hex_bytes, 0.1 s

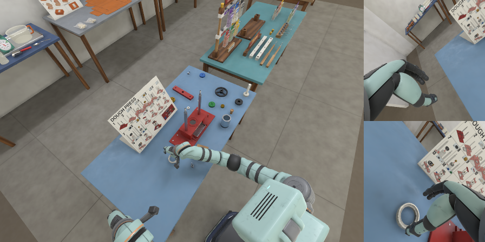R -109 961 389, 0 100 0, -82 0 57, 72, tips 12 -3 104, 18 82 105, 3 82 105. L -214 636 37, 0 100 0, 91 0 -42, 33, tips 12 -17 104, 17 -62 105, 4 -62 105. Base. Camera 1019, -4 83 55, 100 5 0

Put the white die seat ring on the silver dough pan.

7F47F48888008008003B980180F8018007ED8017FE7EC800800800800800800800962800800800800800800800800800800800800
